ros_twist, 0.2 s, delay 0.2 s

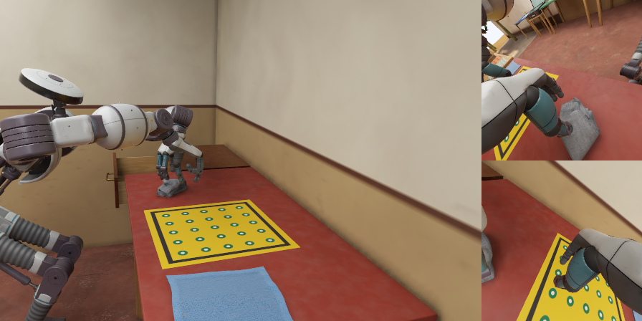R 721 -292 927, 0 0 -100, 99 15 0, 17, tips 21 31 153, 23 84 155, 8 54 93. L 641 -103 897, 4 6 -100, 43 90 7, 68, tips 22 -14 153, 30 -102 155, 6 -103 155. Base. Camera 655 -1689 1379, 18 95 -26, 98 -18 4

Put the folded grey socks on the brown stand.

right_twist: {linear: {x: 0.000, y: 0.000, z: 0.000}, angular: {x: 0.00, y: 0.00, z: 0.00}}
right_gripper: {position: 0.017}
right_thumb: {thumb_x: 0.000, thumb_y: 0.000, thumb_z: 0.000}
right_index: {index_x: 0.000, index_y: 0.000, index_z: 0.000}
right_middle: {middle_x: 0.000, middle_y: 0.000, middle_z: 0.000}
left_twist: {linear: {x: 0.000, y: 0.000, z: 0.000}, angular: {x: 0.00, y: 0.00, z: 0.00}}
left_gripper: {position: 0.069}
left_thumb: {thumb_x: 0.000, thumb_y: 0.000, thumb_z: 0.000}
left_index: {index_x: 0.000, index_y: 0.000, index_z: 0.000}
left_middle: {middle_x: 0.000, middle_y: 0.000, middle_z: 0.000}
cmd_vel: {linear: {x: 0.000, y: 0.000}, angular: {z: 0.00}}
